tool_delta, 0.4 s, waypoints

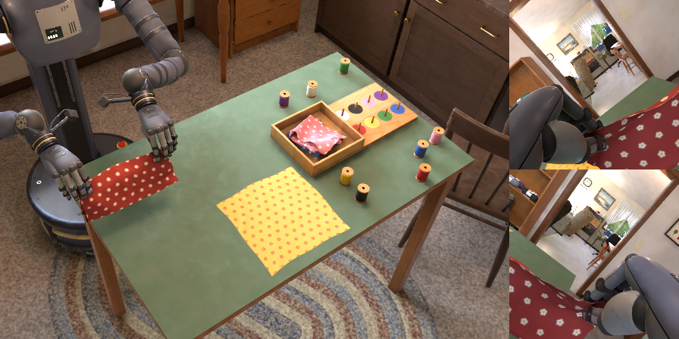R -379 1145 910, 38 84 -38, 58 -53 -61, 0, tips 15 41 125, 25 49 125, 5 50 127, -12 47 122, -28 49 110. L -205 1143 1036, 25 84 -47, -39 54 75, 0, tips 16 -42 125, 23 -51 126, 3 -49 126, -12 -47 122, -28 -49 110. Base. Camera 1310, 3 75 66, 100 -4 0

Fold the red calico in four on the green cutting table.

R500537443500500500500t503523490i495488495m500491495r500500500l500500500 L500462443t502476490i496516494m501506497r500499500l500500500 B500500500
